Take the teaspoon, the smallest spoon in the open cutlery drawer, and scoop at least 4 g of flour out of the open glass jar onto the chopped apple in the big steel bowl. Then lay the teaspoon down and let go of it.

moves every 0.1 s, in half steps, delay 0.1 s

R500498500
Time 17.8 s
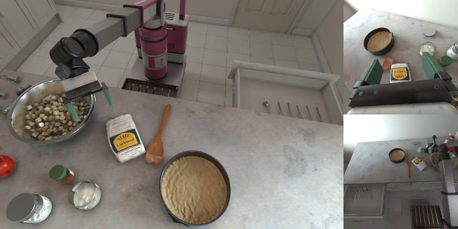C558 R447616321544547424413502451094e430602381

R511498504500498502500
R533500512499492506500
R561500524498486513500
R587502533497480517495
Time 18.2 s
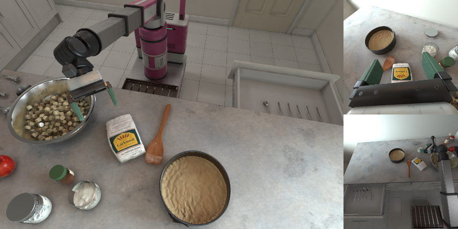C558 R454616324546549426416497446094e435601383

R607502540496476521500
R613504543494474523500
R618506544496472525500
R620506546496470525496
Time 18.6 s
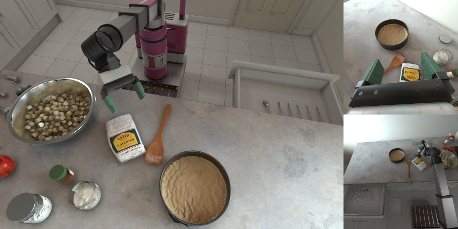C558 R478618332550555433429482432089e455600388

R620506546494468523500
R618510546494468523500
R618512546496468523500
R618514546496468523496
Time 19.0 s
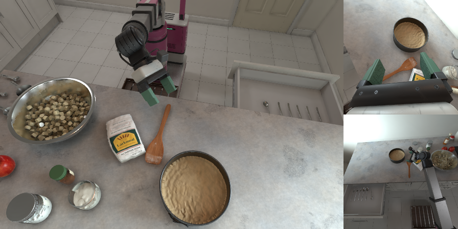C558 R501620341554561442448470420085e471599392

R618514546494466523500
R616516546494466523500
R616520544496466523500
R616522544496464523496
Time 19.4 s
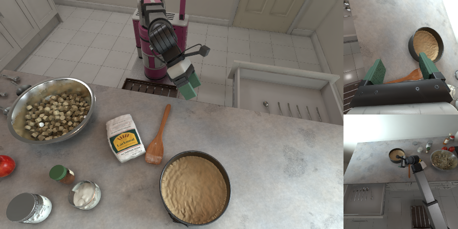C558 R529624351555570454478458412081e498599397

R616524544496462523500
R614526547496462523500
R612528545496462523500
R612530545496460521496
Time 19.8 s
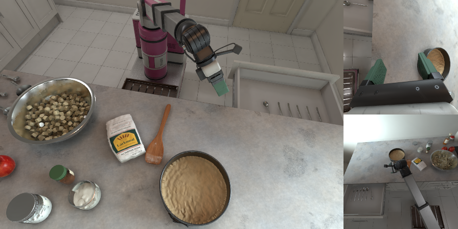C558 R551629360553577465507455411077e516601399

R612532545496460521500
R610534545496460523500
R607538544498458523500
R607542542498458523496
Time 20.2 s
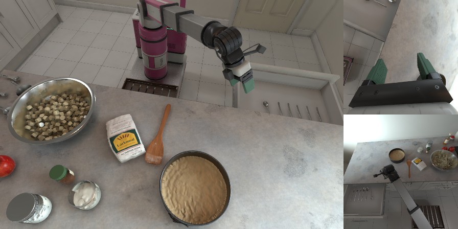C558 R575637369548585477540456420073e540604402

R605546542498458523500
R603546545500456522500
R601550543502456522500
R601554541502456522496
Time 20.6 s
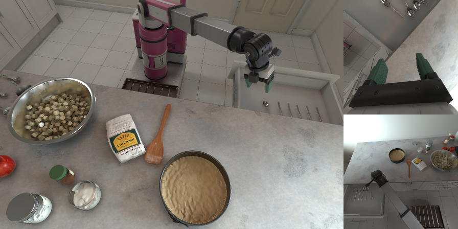C558 R601649379536593492573467441069e571611404

R599558541502454522500
R596562540502454522500
R592564538504454522500
R590568539506454521496
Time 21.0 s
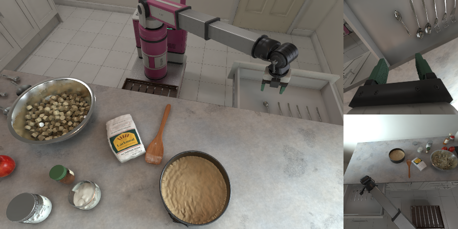C558 R619661387523597502591479465065e591618405

R584570536508456521500
R577568533508458521500
R563558525507466517500
R546544518506476511500
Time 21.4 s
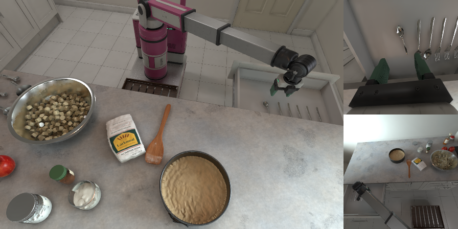C558 R639678394503599512600497498061e621634407

R524524512503486506500
R509506505500494502500
hold
hold
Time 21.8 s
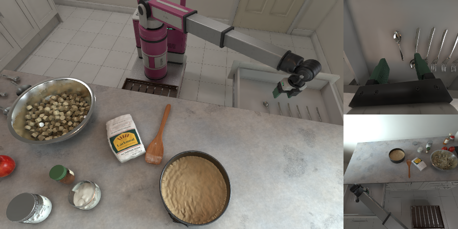C558 R642681396499599513600500504061e626637408

R498498500
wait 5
R496494499
hold
hold
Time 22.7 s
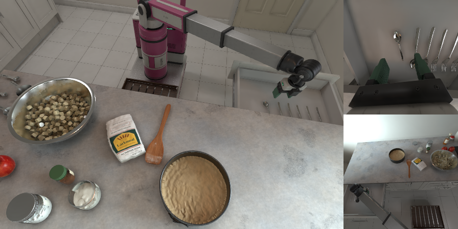C558 R642681396500599513600500504061e626637408

hold
R496514491502498500495
R495536483504498501486
R492558475508500501500
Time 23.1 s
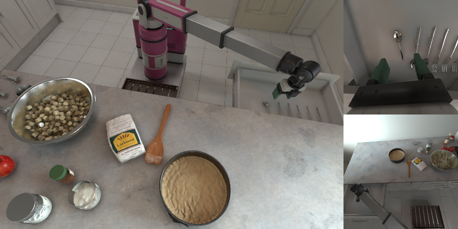C558 R642683395499599514600500505047e625638407

R491572473510500500491
R492582475510498500500
R493584481508498501496
R494570489506498501500
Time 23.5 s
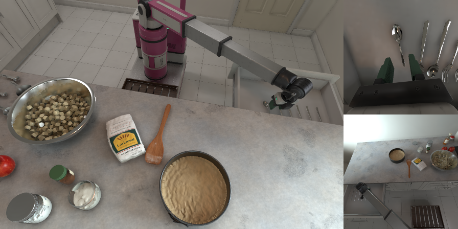C558 R640700390498598521600500506034e625652399

R497550494506500499500
R498526498
R498506500500500500500
hold
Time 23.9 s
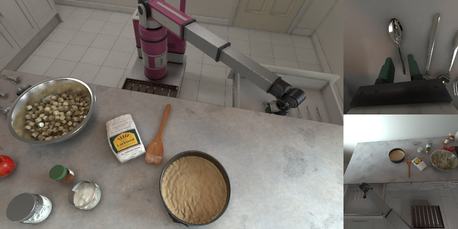C558 R640710388499597524600500506034e624663396

hold
hold
R500504500500500500494
R500514502500500500487
R499518504
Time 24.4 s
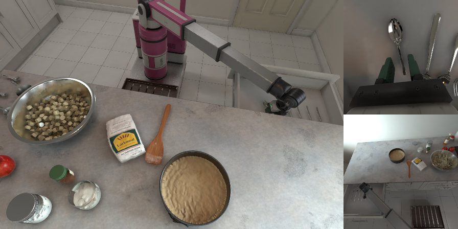C558 R640711389498597524600500506021e625665396

R499516504
R498510502500498500500
hold
R498498500500500500479
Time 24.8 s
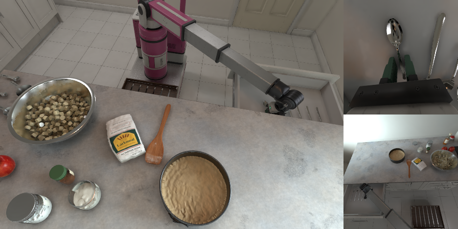C558 R640714389498597524600500507021e625667397

hold
hold
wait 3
R498492502500506500500
R499486508500514500500
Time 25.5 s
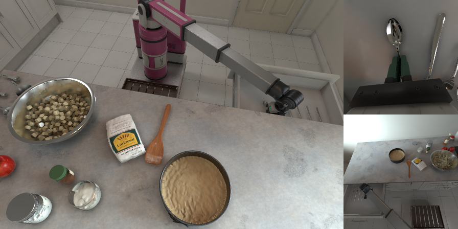C558 R640714389498597524600500506006e625667397

R498486521500532500500
R496490533500548500500
R495494541500558498500
R496496545500562498500
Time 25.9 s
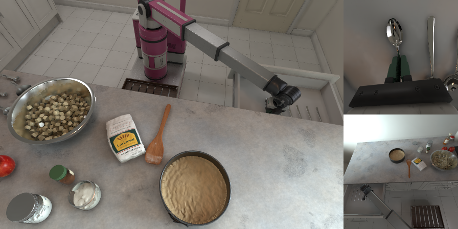C558 R640712396506597523596500474006e621665403

R499496551500564500500
R501496553500564500500
R501498551500558500500
R500502545500548498500
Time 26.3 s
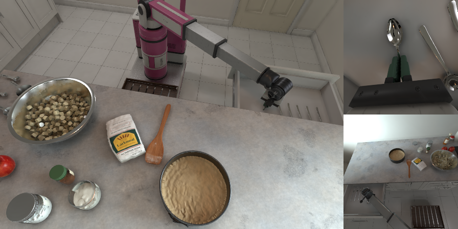C558 R640712405515597519578500438006e617665413

R501506528500530498500
R500508512500514500512
hold
hold
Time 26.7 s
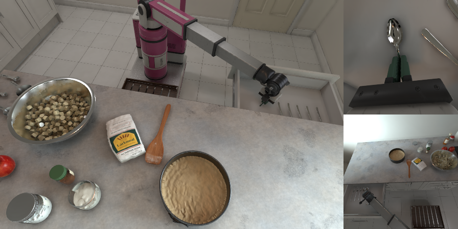C558 R641714410518597515564500424006e615667421

hold
hold
hold
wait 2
R498498500
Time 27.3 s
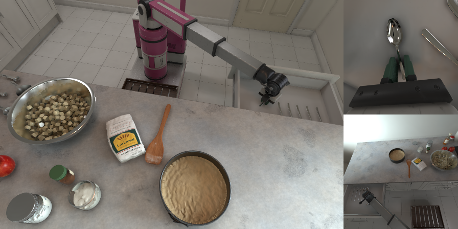C558 R641714410518597515565500424018e615667421

hold
R498496500502500498504
R500490500512500488500
R500480500522500476507
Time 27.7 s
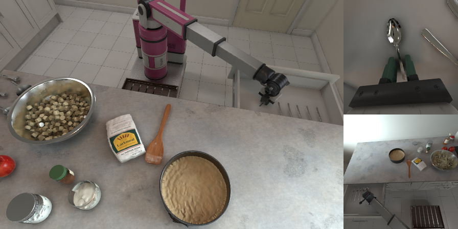C558 R641713410520597517565500424023e613667420

R498474500532500464500
R498472498537500457505
R498476498533500460500
R498480498529500466500
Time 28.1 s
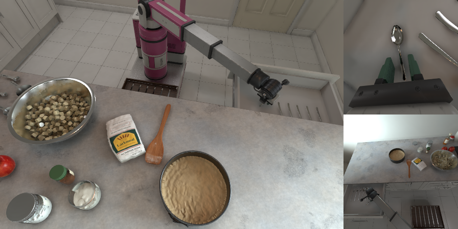C558 R641709410544582537565500424035e603670411

R498488500517500481500
hold
hold
hold
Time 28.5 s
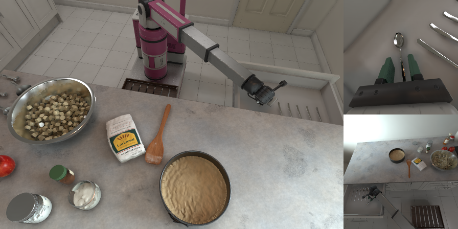C558 R641707410553572545565500424035e600672408

hold
R498504500504500497493
R498514500505502493487
R498518500507502493500
R498516502507502493500
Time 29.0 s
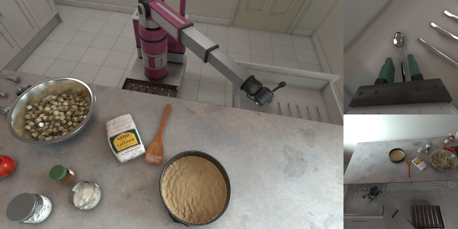C558 R641709410555569546564500423021e598676408

R500510500
hold
hold
R498498500500500500479
hold
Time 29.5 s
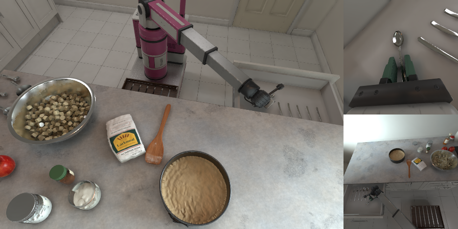C558 R641711410557567548564500423021e598678407

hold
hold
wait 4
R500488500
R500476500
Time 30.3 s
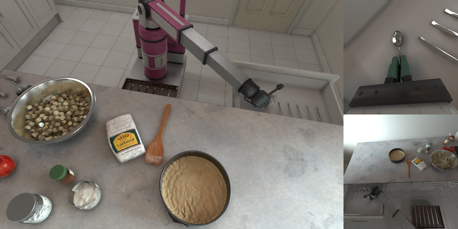C558 R641711410557567548564500423007e598678407

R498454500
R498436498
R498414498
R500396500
